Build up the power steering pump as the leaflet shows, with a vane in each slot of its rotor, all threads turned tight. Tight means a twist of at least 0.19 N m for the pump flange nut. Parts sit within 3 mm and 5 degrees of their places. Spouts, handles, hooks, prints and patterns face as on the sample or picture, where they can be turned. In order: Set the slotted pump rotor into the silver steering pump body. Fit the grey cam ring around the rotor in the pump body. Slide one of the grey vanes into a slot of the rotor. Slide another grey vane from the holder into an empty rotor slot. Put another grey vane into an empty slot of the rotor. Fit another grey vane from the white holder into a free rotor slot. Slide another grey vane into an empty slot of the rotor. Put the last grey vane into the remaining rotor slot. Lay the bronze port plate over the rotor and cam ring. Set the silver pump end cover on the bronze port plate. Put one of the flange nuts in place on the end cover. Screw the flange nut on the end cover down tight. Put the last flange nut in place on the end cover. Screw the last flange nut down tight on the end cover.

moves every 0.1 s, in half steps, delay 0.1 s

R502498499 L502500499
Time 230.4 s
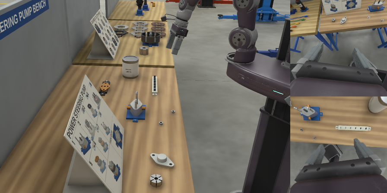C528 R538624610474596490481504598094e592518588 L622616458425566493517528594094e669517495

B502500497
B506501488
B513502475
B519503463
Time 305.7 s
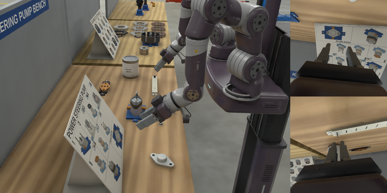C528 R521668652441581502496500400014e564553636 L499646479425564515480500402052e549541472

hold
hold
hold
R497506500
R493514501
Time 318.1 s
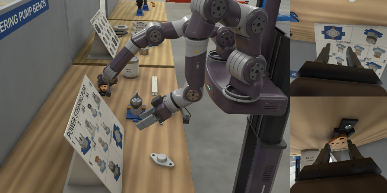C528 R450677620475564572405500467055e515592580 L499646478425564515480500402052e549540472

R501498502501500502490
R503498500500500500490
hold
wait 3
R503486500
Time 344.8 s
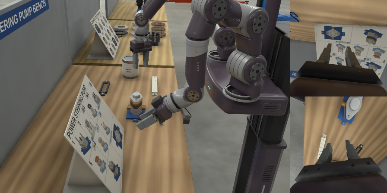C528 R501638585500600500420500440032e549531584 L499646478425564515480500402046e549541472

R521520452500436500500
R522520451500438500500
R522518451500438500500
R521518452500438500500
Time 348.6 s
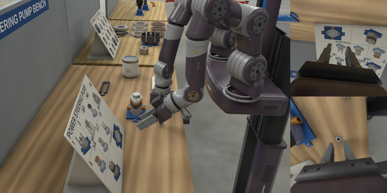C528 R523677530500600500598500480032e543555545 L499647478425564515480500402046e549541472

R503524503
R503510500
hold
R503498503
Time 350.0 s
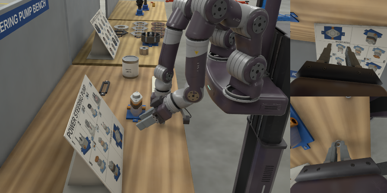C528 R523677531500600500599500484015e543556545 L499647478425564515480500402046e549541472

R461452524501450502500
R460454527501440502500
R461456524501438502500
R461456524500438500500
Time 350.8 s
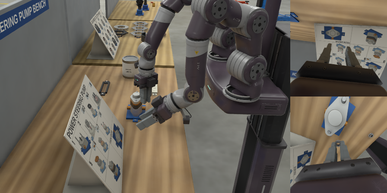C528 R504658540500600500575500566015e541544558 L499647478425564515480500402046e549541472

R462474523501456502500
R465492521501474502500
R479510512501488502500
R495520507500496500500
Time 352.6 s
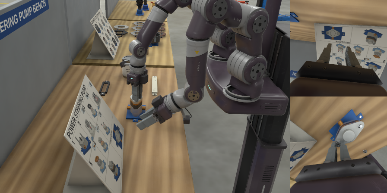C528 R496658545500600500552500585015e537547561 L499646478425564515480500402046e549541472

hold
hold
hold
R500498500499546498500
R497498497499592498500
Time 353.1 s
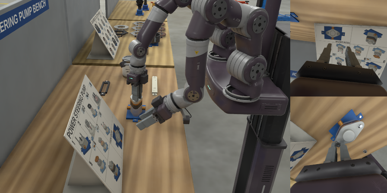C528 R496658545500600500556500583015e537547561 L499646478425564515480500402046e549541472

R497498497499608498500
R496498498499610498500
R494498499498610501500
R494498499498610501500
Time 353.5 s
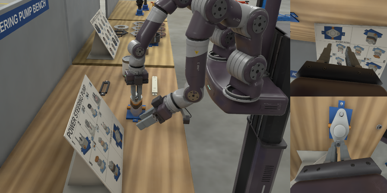C528 R495658544501600500599499515015e537547561 L499646478425564515480500402046e549541472

R494498502497610500500
R494498502498608501500
R494498505498610501500
R494498505498602501510
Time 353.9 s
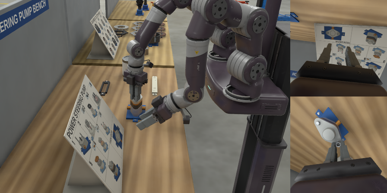C528 R494658545501600500577500437015e536548561 L499646478425564515480500402046e549541472

R495498504498562501507
R500500503500522500500
hold
R506498501500492500500
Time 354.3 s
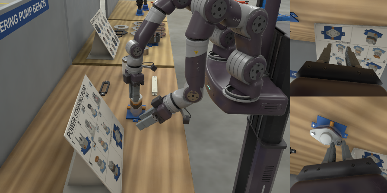C528 R493658545500600500547500412022e536548562 L499647478425564515480500402046e549541472

R507498499498452501500
R506498498500410500500
R506498498500394500500
R507498499500392500500
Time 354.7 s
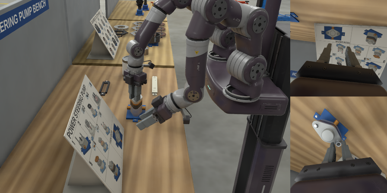C528 R494658544500600500581500442022e536548561 L499646478425564515480500402046e549541472

R508498501501390502500
R508498501501390502500
R507498502500392500500
R508500504500390500500
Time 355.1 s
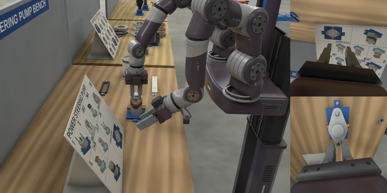C528 R495658544500600500598500522022e537548561 L499647478425564515480500402046e549541472

R507500505500390500500
R507498505501398502478
R504498505501436502500
hold
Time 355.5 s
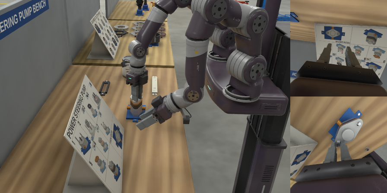C528 R496658545501600501553499585017e537547561 L499646478425564515480500402046e549541472

hold
R501498502500508500500
R500498500500546500500
R499498498498588501500
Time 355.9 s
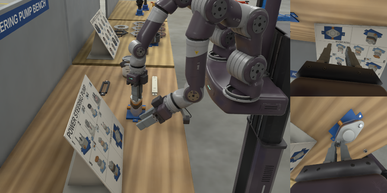C528 R496658545501600501558499581017e537547561 L499647478425564515480500402046e549541472

R496498498497606500500
R496498498497608500500
R494498499500610500500
R494498499500610500500
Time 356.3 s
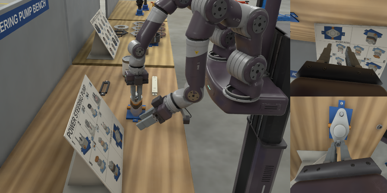C528 R495658544501600500599499515017e537548561 L499646478425564515480500402046e549541472

R494498502498610501500
R494498502498608501500
R494498505498610501500
R494498505498602501510
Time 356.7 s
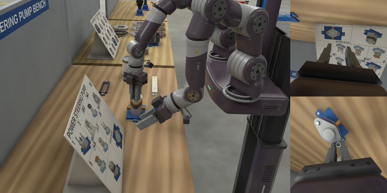C528 R494659545500600500578500437017e536548561 L499646478425564515480500402046e549541472

R495498504498564501505
R503500503500514500500
R506498501500456500500
R509498498500410500500
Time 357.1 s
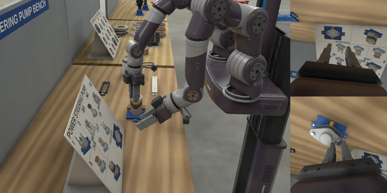C528 R493659545500600500553500415022e536549562 L499647478425564515480500402046e549541472

R509498498500392500500
R507498499500390500500
R507500499500392500500
R508500501501390502500
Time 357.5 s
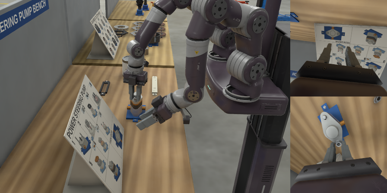C528 R495658544501600500598499480022e536548561 L499646478425564515480500402046e549541472

R508498504501390502500
R508498504500390500500
R507498505500392500500
R505498506500398500500
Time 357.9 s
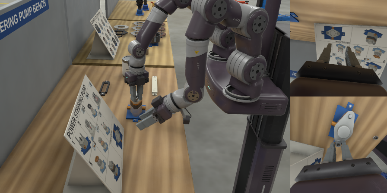C528 R496659545501600500580499559022e537548561 L499647478425564515480500402046e549541472

R504498505500438500500
R504498502500480500500
R503498500
hold
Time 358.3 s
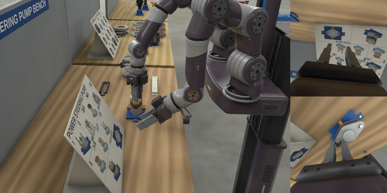C528 R496659545501600500552499585022e537548562 L499647478425564515480500402046e549541472

R501498502498500501478
hold
hold
hold
R501498502500508500500
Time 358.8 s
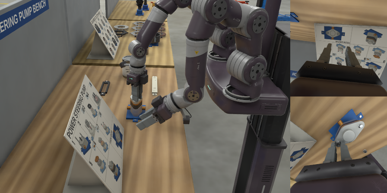C528 R496659545501600500552500585018e537548562 L499647478425564515480500402046e549541472

R500498500500546500500
R497498497500588500500
R496498498500606500500
R494498499498608501500
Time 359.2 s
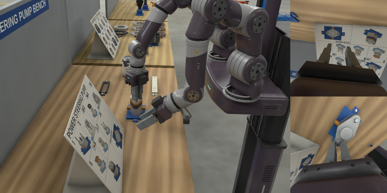C528 R496659544501600500585499553018e537548561 L499646478425564515480500402046e549541472

R494498499500608500500
R494498502500610500500
R494498502498610501500
R494498502498610501500
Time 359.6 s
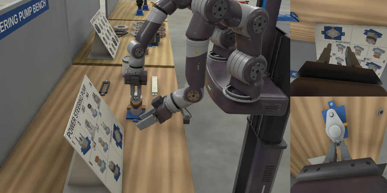C528 R495659544501600500599499484018e537548561 L499646478425564515480500402046e549541472

R494498505498610501500
R495498507498602501510
R497498505498562501505
R501500502500514500500
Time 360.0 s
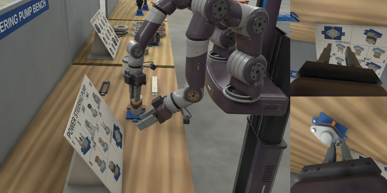C528 R494659545500600500556500417028e536549562 L499647478425564515480500402046e549541472

R504500499500456500500
R507498497500412500500
R509498498500394500500
R507498499500390500500
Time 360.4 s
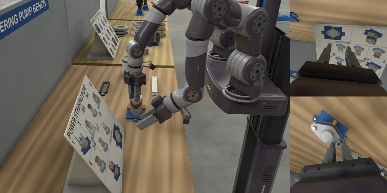C528 R494659545500600500575500433023e536549561 L499647478425564515480500402046e549541472

R507498499500390500500
R508498501501390502500
R508498504501392502500
R508498504500392500500
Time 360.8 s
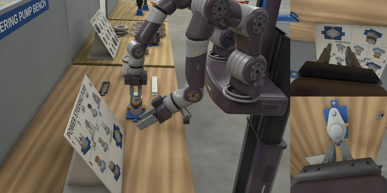C528 R495659544500600500599499511023e537548561 L499647478425564515480500402046e549541472

R507498505500390500500
R505498506500398500478
R505498506500436500500
hold
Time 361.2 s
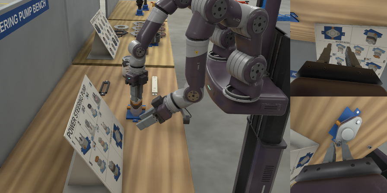C528 R496659545501600501560499580018e537548562 L499646478425564515480500402046e549541472

hold
R503500500498508501500
R502500499498546501500
R499500498498588501500
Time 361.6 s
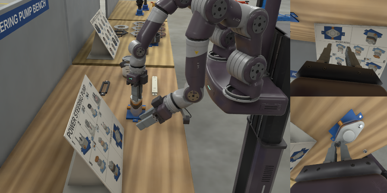C528 R496659545501600500554499584017e537548562 L499647478425564515480500402046e549541472

R497500497497606500500
R496500498497608500500
R496500498498610501500
R494500499498610501500
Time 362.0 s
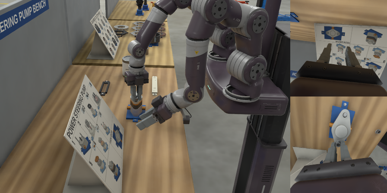C528 R495659544501600500597499526017e537548561 L499646478425564515480500402046e549541472

R493500501498610501500
R494500502498610501500
R494500502498608501500
R494500505498602501510
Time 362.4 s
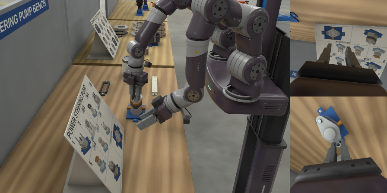C528 R494659545501600500584500445017e536549561 L499646478425564515480500402046e549541472

R495500504498564501505
R497500503498522501500
R501498502
R504496502501492502500
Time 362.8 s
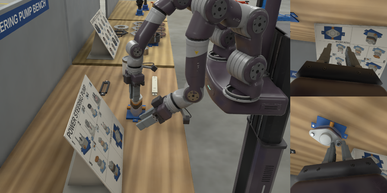C528 R493659545500600500548500412022e536549562 L499647478425564515480500402046e549541472

R506498498501454502500
R507498497500412500500
R506498498500392500500
R507498499500390500500
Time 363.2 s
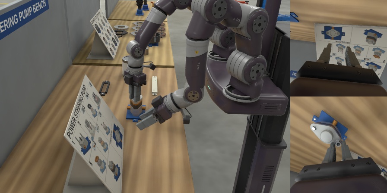C528 R494659545500600500575500433022e536549561 L499646478425564515480500402046e549541472

R508498501500390500500
R508498501500390500500
R507498502501390502500
R508498504501390502500
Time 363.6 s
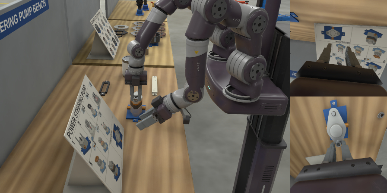C528 R495659544501600500599499511022e537548561 L499647478425564515480500402046e549541472

R507498505500390500500
R505500506500400500500
R504500505500438500500
R503498503500478500500
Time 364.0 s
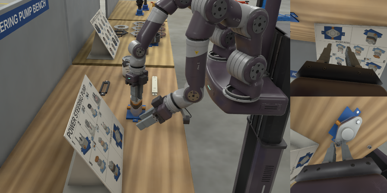C528 R496659545501600500560499580022e537548562 L499647478425564515480500402046e549541472

hold
hold
R503498500500500500478
hold
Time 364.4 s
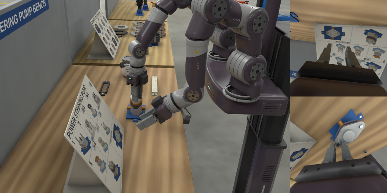C528 R496659545501600500552499585022e537548562 L499647478425564515480500402046e549541472

hold
hold
R501498502500508500500
R500498500498548501500
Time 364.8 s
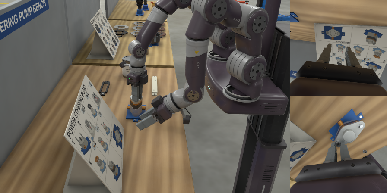C528 R496659545501600500552499586016e537548562 L499646478425564515480500402046e549541472

R499498498498588501500
R497500497498606501500
R496500498498610501500
R494498499498610501500
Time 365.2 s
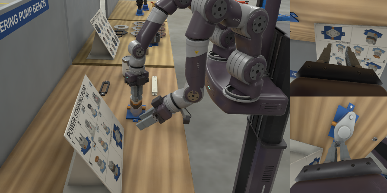C528 R496659545501600500589499545015e537548561 L499646478425564515480500402046e549541472

R494498499498610501500
R494498502498608501500
R494498502498610501500
R493498503498610501500
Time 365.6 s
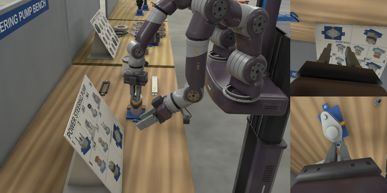C528 R495659545501600500593499464015e537549561 L499646478425564515480500402046e549541472

R494498505498602501510
R495498504498562501507e494496499 Le501500502
R497498503498522501500
hold
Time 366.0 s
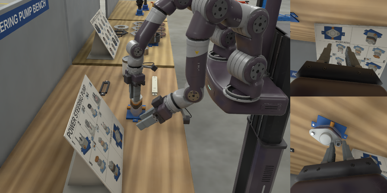C528 R493659545500600500549500413022e536549562 L499646478425564515480500402046e550541472

R504500502500492500500
R506498498501452502500
R507498497501410502500
R506498498500394500500
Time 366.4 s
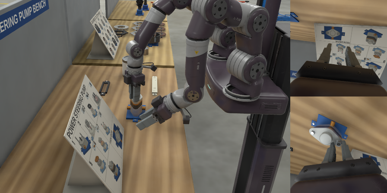C528 R494659545500600500560500420022e536549561 L499646478425564515480500402046e550541472

R506498498500390500500
R507498499500390500500
R510498502501390502500
R508498504501392502500
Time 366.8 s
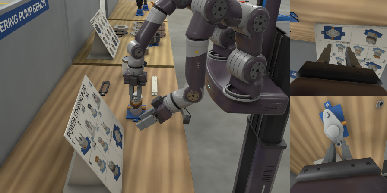C528 R495659544501600500600499491022e536548561 L499647478425564515480500402046e550541472

R508498504500392500500
R507498505500390500500
R505500506500396500478
R504500505500438500500
